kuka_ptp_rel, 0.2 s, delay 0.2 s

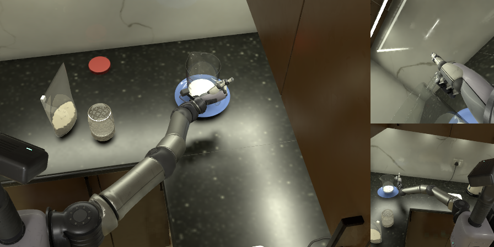R joints 84 55 57 44 -10 58 52, 607 -635 163, 89 -38 24, -39 -92 0, 0, tips 56 80 66, 19 36 50, 4 37 46, -10 36 43. Torso joints 761. Camera -543 -299 1490, 59 -11 -80, -17 -99 1

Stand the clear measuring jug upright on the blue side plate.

PTP_REL {A1 -1.53, A2 -1.23, A3 -0.10, A4 -2.25, A5 0.28, A6 -0.57, A7 1.20}
